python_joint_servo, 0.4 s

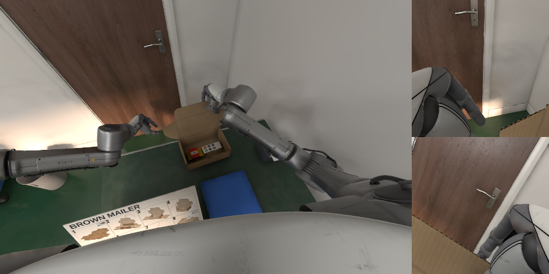R joints 23 29 -38 114 14 -58 41, 641 -86 293, 25 28 -93, 90 30 33, 7, tips 16 33 134, 17 66 135, 7 47 80, -11 43 71. L joints 48 61 -92 111 -8 -38 140, 590 155 217, 11 -55 -83, -98 -20 0, 12, tips 15 -30 135, 17 -71 136, 7 -47 80, -11 -44 71. Torso joints 927. Base. Head -9 57. Camera 125 -10 832, 53 -8 -84, -15 -99 0
right.servo_j([0.403, 0.507, -0.662, 1.996, 0.240, -1.012, 0.718])
right.gripper.move(0.007)
right.move_thumb(0.016, 0.033, 0.134)
right.move_index(0.017, 0.066, 0.135)
right.move_middle(0.007, 0.047, 0.080)
right.move_ring(-0.011, 0.043, 0.071)
left.servo_j([0.836, 1.057, -1.598, 1.944, -0.139, -0.670, 2.445])
left.gripper.move(0.012)
left.move_thumb(0.015, -0.030, 0.135)
left.move_index(0.017, -0.071, 0.136)
left.move_middle(0.007, -0.047, 0.080)
left.move_ring(-0.011, -0.044, 0.071)
torso.move(0.927)
base.move(0.000, 0.000, 0.000)
head.move(-0.150, 1.001)

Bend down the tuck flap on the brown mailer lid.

right.servo_j([0.403, 0.505, -0.662, 1.995, 0.237, -1.011, 0.719])
right.gripper.move(0.001)
right.move_thumb(0.016, 0.037, 0.134)
right.move_index(0.018, 0.062, 0.135)
right.move_ring(-0.011, 0.043, 0.072)
left.move_index(0.016, -0.071, 0.136)
left.move_middle(0.007, -0.047, 0.081)
left.move_ring(-0.011, -0.043, 0.070)
head.move(-0.152, 1.001)
